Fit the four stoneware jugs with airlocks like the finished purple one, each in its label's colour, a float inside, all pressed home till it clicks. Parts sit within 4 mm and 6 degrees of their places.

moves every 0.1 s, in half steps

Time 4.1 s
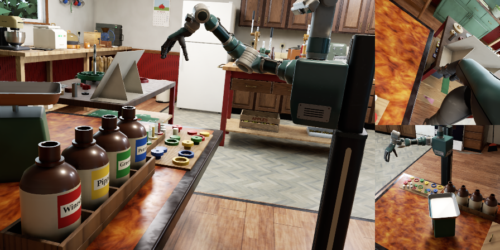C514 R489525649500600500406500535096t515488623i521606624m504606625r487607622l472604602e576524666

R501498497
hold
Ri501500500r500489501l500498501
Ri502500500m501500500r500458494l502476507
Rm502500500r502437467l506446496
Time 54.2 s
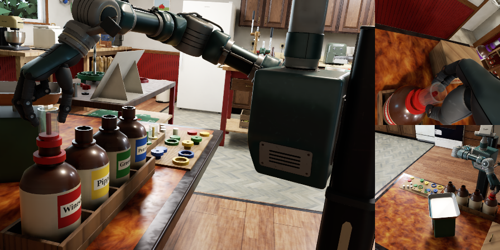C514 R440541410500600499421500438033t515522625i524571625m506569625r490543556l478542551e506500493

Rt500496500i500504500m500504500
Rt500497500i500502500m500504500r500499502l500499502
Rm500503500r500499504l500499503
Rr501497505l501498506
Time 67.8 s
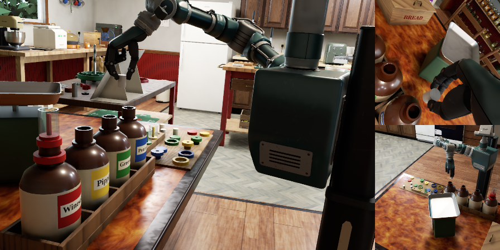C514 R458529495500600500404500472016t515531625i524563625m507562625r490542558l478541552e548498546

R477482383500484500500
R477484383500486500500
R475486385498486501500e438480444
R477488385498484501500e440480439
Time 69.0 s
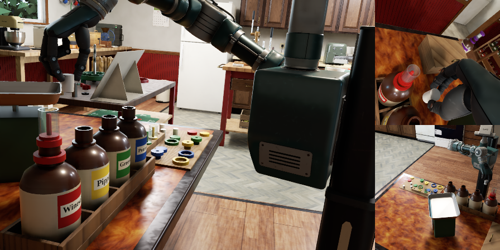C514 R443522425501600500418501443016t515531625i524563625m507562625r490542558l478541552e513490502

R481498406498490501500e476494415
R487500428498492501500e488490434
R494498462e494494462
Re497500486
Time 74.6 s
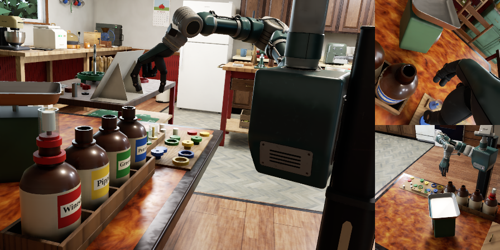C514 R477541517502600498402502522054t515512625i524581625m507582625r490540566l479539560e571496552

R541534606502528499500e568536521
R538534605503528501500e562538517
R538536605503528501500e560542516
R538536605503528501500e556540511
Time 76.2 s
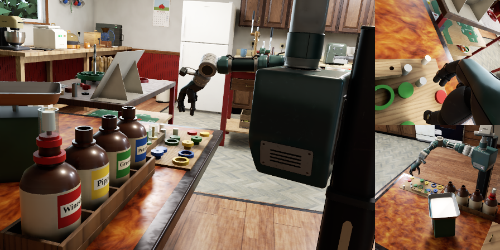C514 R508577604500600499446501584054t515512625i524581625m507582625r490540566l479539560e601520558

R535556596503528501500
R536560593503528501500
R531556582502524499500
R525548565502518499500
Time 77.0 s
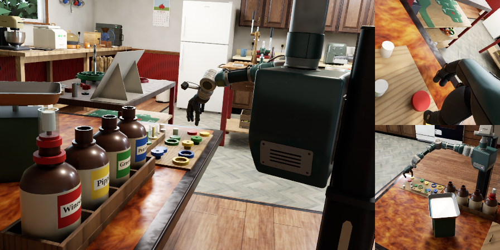C514 R515591627499600501465499594054t515512625i524581625m507582625r490540566l479539560e594524560

R500498496
hold
R500500496t500503500i500498500m500497500
R500516494t501504500m500498500r500500499l500500499
R501534491t500502500m500498500r500501500l500501500
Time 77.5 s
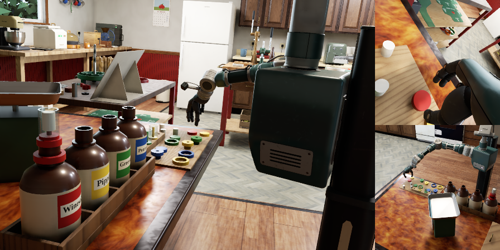C514 R515593626499600500465500594050t515514625i524580625m507580625r490540566l479539559e593525560

R501546491t500503500i500498500m500498500
R502546493t500500499i500499500m500499500l500500501
R500536496t500499500
R501524497500500500500r500499500
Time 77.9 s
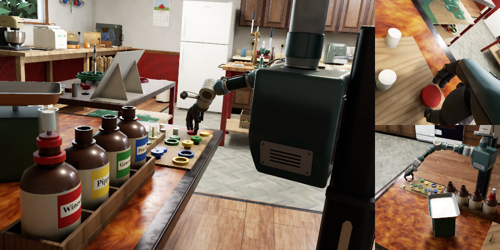C514 R515602626500600500465500594048t515515624i524578625m507578625r490541566l479539560e592527560

R501512497
hold
Ri500501500
Rt500503500i500497500m500497500
Rt500509500i500492500m500492500
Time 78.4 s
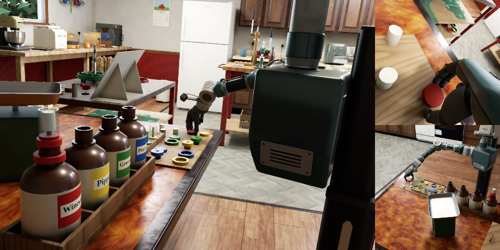C514 R515603626499600500465499594048t515515625i524578625m507578625r490540566l479539560e591528560

Rt500506500i500495500m500495500
Rt501506499r500501499l500500499
Rt501508498i500497499m500498499r500500497l501500497
hold
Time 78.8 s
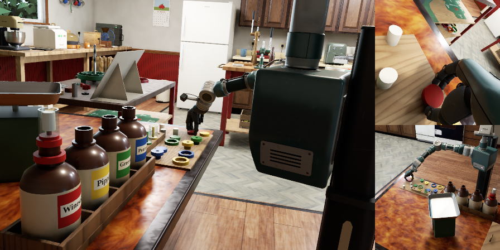C514 R515603626499600500465500594039t515520624i524574625m507573625r490540565l479539559e591528560

Rt500507499i500496499m500497499r500500497l501500497
Rr500500497
Rr500500497l500500498
Ri499496500r500500497l500500498
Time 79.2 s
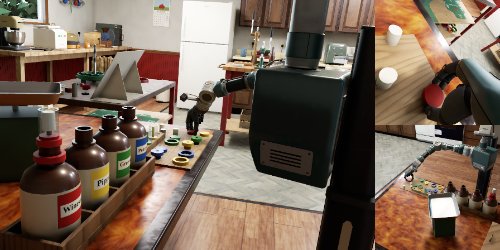C514 R515603626499600500465500594038t515520624i524573625m507573625r490540561l479539555e591528560

R500484494
R498458490r500501498l500501498
R492430473500496500500
R483416444500488500500e529474493
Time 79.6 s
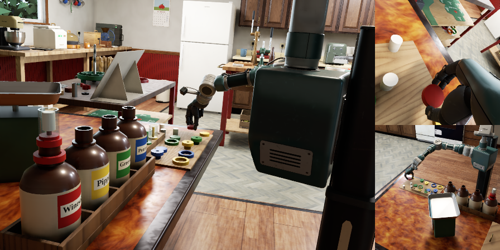C514 R514594623500600500464500593038t515520624i524573625m507573625r490541559l479540553e594526560

R474416420500480500500r499501499l500501499
R469424407500474500500
R467434401499472498500
R465440398499472498500
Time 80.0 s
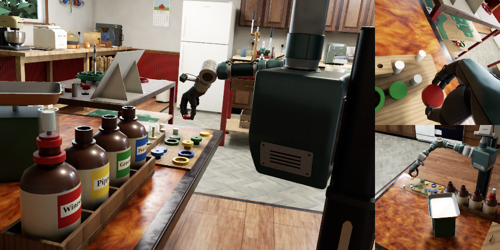C514 R508580604500600500448500585038t515520624i524573625m507573625r490541558l478541552e600523558

R462444395500472500500
R461446393500472500500e499482498
R463450392500472500500
R462452390500472500500
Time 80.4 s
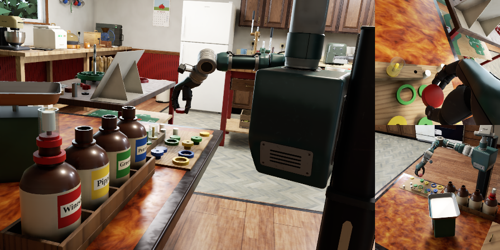C514 R500569583500600501432499574038t515520624i524573625m507573625r490541558l478541552e601520558

R462456390497472499500
R462456390497472499500
R462456390498472501500
R462458390500472500500e468468500
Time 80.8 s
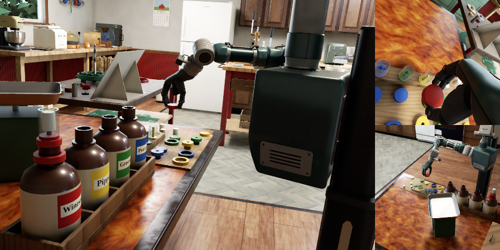C514 R493561561500600500419500559038t515520624i524573625m507573625r490541558l478541552e596516558

R462460388500472500500e461462498
R460462389500472500500
R462464388498472501500
R462462388498472501500
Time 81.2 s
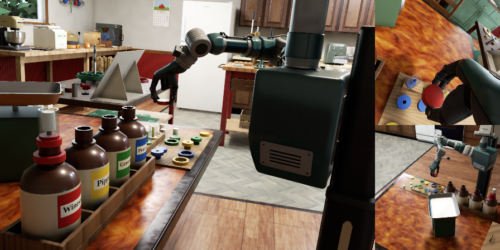C514 R485553538500600500409500542038t515520624i524573625m507573625r490541558l478541552e587509558

R462464388498472501500e443464490
R462464388500472500500e439458485
R462466388500472500500e435458480
R461466386500472500500e431462477
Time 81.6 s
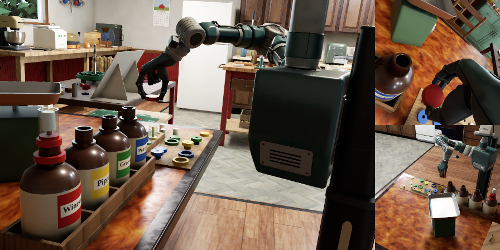C514 R477546516500600501403500523038t515520624i524573625m507573625r490541558l478541552e574500554

R461468386498472501500e430466473
R461468386498472501500e428468470
R461468386500472500500e427470466
R461468386500472500500e425474460
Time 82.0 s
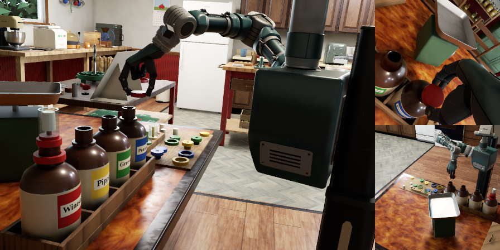C514 R469540493500600501400500504038t515520624i524573625m507573625r490541558l478541552e559493548

R461472386498472501500e426478458
R461472386498472501500e426480453
R461472386500472500500e426480447
R461474386500472500500e427486442
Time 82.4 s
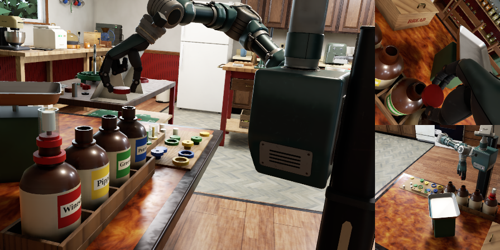C514 R461534471500600501401500484038t515520624i524573625m507573625r490541558l478541552e543488537

R461474386498472501500e428492440
R461476386498472501500e428496435
R460476385498472501500e431498430
R460478385500472500500e430502424
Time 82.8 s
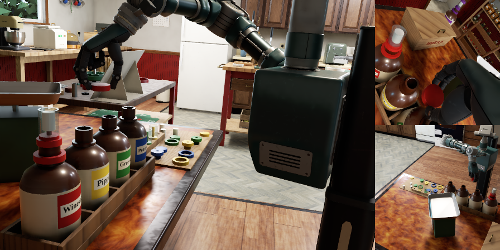C514 R453529448500600500406500465038t515520624i524573625m507573625r490541558l478541552e529486523

R460480385500472500500e433508421
R460482385498472501500e436512415
R460484385498472501500e440516410
R461484386499472503500e444520404
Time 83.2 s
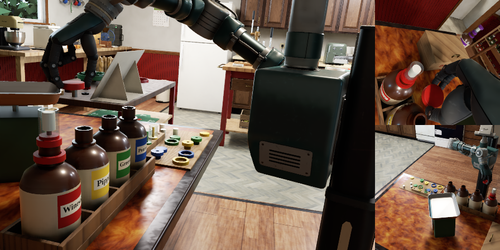C514 R445525424501600500415501447038t515520624i524573625m507573625r490541558l478541552e516488505

R465490398499476503500e451522405
R472494416498484501500e467518420
R483496444498492501500
R493498475
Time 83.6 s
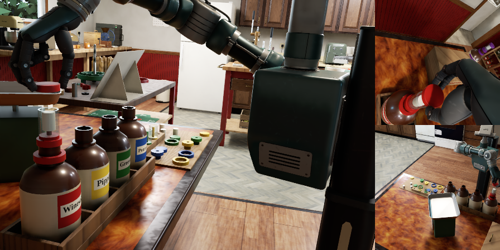C514 R440524409500600500421500439038t515520624i524573625m507573625r490541558l478541552e509491489

hold
hold
hold
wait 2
R503500501
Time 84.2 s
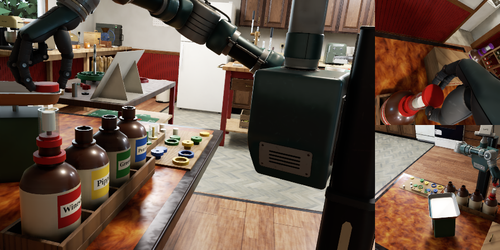C514 R440524409500600500421500439038t515520624i524573625m507573625r490541558l478541552e509491488

R503500503
hold
hold
hold
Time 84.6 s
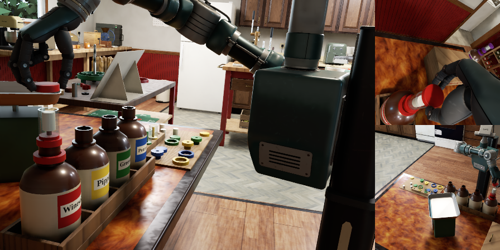C514 R440525410500600500421500439038t515520624i524573625m507573625r490541558l478541552e509491489

R504518500498498501500
R506534500496498500500
R504542500496500500500
R504534500
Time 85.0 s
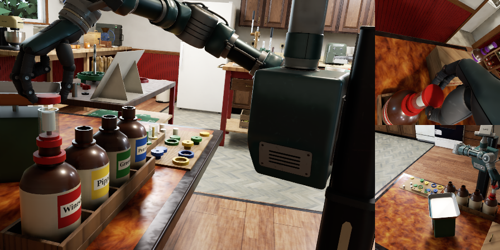C514 R440531410500600497421499438038t515520624i524573625m507573625r490541558l478541552e508494491

R504526499498500501500
R504518499
R502514499
R502512499t501505500m500498500r500501500
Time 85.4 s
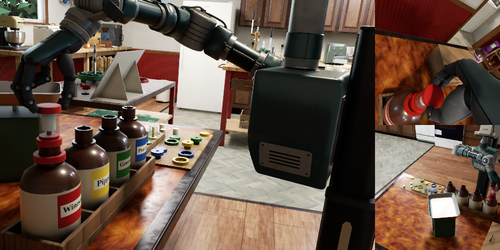C514 R440535410500600497421498438038t515520624i524573625m507573625r490541558l478541552e508496493

Rt500502500i500499500m500499500
Rt500499500i500501500m500501500r500499500
Rt500499500i500502500m500502500r500499500
Rt500498500i500502500m500502500
Rt500498500i500502500m500503500
Ri500502500r500500501l500500501
Rr500500504l501498503
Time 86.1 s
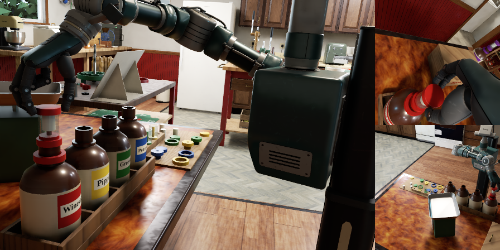C514 R440535410500600497421498438045t515517624i524577626m507577625r490541559l478541553e507496493

R504496499r500499504l501498503
R504484500504500500500r500498503l501498503
R508474503506500500500r500499503l500499502
R521476516506500500500l500500502e514476510
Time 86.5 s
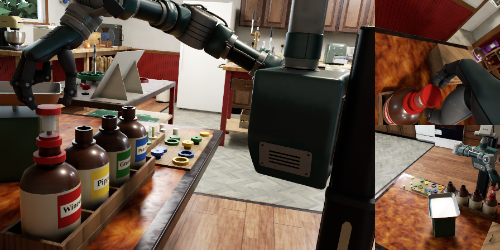C514 R441532410500600499421500438045t515516624i524577626m507577625r490539563l479538557e508495492

R533488526r500500502
R532498526r500500502l501500502
R521506516
R510512503r500501501
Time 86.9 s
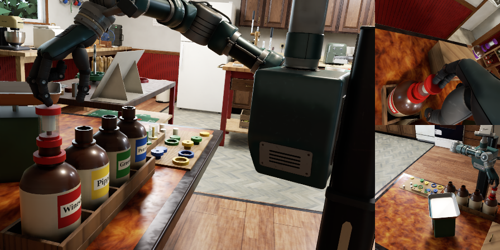C514 R446532415500600500421500438045t515516624i524577625m507577625r490539565l479538559e511492498

R504518499r500501501l500501501
R504524499m500501500
R504532499
R502540499m500501501
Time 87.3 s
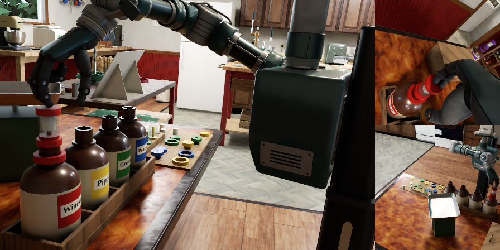C514 R446533415498600498421497439046t515516624i524577625m506577624r490540566l479539560e511493499

R501544497
R501546497
Rm500502502
hold
hold
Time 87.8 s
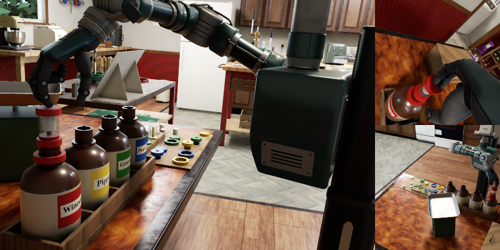C514 R446533414496600496421495439044t515516624i523576624m506576624r490540566l479539560e511494500

R502518499i501501502m500503503
R503490503t500497500i501505502m500507503
R513464523508502493500t500491500i501511501m499514502e518474508
R527444549505506496500t500489500i500513500m499517501
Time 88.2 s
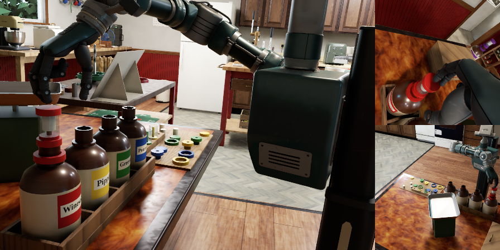C514 R447529417499600500421499439060t515511625i524585626m506587627r490540566l479539560e512492500

R546450581502516499500i499507499m500507499
R554476597502526499500i499501499m501499499
R555498605502534499500e568474583
R553510604502534499500m500498499e573476579
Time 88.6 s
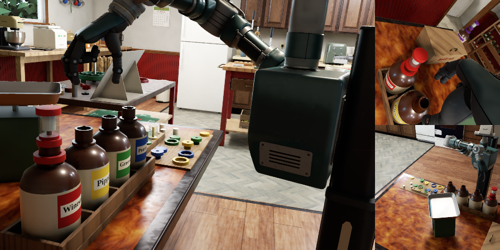C514 R457525437500600500411500455068t515505624i523588625m507589626r490540566l479539560e523485515

R553516604502534499500e576484576
R552522602502532499500e575494572
R551526600502532499500e575502568
R550530598502532499500e576506563
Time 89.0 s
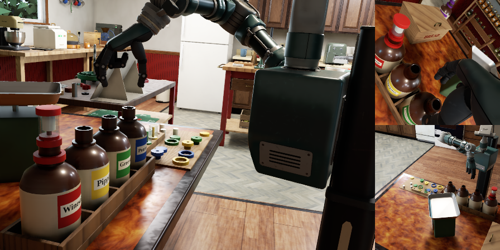C514 R467529459499600500403499476068t515505624i523588625m506588625r490540566l479539560e539483530

R550534598502534499500e574510559
R550538597500534500500e575516555
R549542595502534499500e574522553
R549546595502532499500e574526547
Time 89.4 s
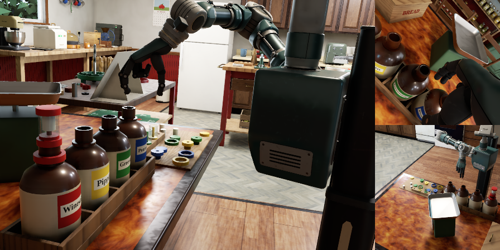C514 R477537479499600500400499500068t515505624i523588625m506588625r490540566l479539560e554486542

R548548593502532499500
R548552591502534499500
R546556587502534499500
R544560586502534499500e567544534
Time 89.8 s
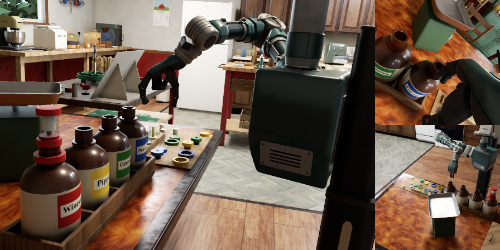C514 R486548498500600500403500523068t515505624i523588625m506588625r490540566l479539560e568494550

R543564584500532500500e566546528
R542568582500532500500
R541572579502532499500
R539576575502534499500
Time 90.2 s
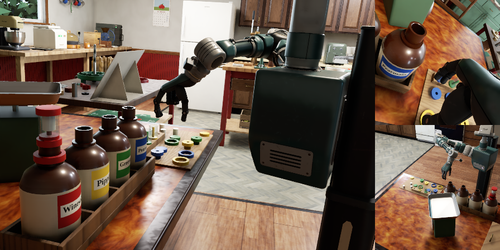C514 R495563516500600500411500545068t515505624i523588625m506588625r490540566l479539560e580504556

R536580572502534499500
R535586568500534500500e541550512
R532590563502532499500e531544509
R530590555503530501500e522544507
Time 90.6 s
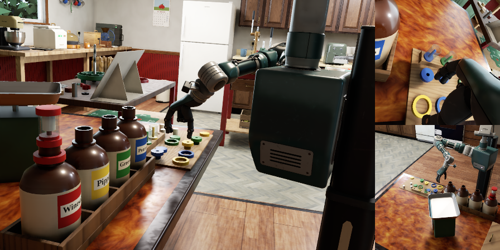C514 R501581530500600500423500564068t515505624i523588625m506588625r490540566l479539560e588514559

R522578541503524501500e513538506
R515560528500516500500e512534504
R509534514500508500500e510524503
hold
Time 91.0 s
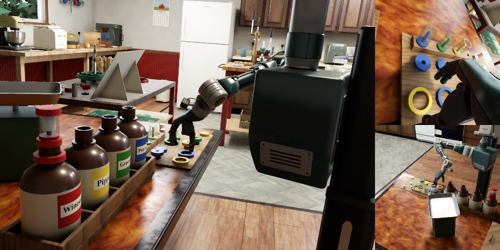C514 R504591536500600500430500571068t515505624i523588625m506588625r490540566l479539560e590521560

hold
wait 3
R499498498
R499498496
hold
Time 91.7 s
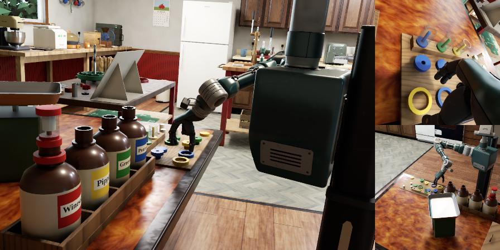C514 R504591536500600500430500571068t515505624i523588625m506588625r490540566l479539560e590521560

hold
hold
R500518494t501501500i500499500m500499500
R501538491500502500500t501506500i500497500m500497500r500500498l500500499
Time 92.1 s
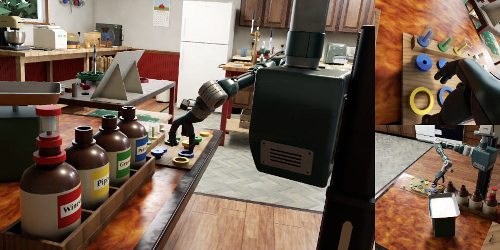C514 R504594535500600500430500571067t515505624i523588625m506588625r490540566l479539560e589521560

R501550491t500502500i500498500m500498500r500500499l500499500
R502548493t500503500i500498500m500498500
R500538496t500499500i501500500r500500501e494526502
R501526497e500526500
